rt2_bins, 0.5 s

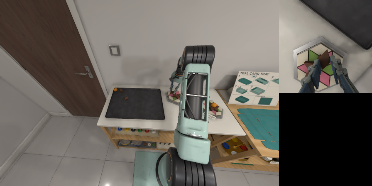R 622 -133 100, 0 0 -100, 61 79 0, 25. Base. Camera 0 140 714, 68 4 -73, 6 -100 0

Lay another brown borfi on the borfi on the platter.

0 152 73 119 128 129 160 212 128 128 128
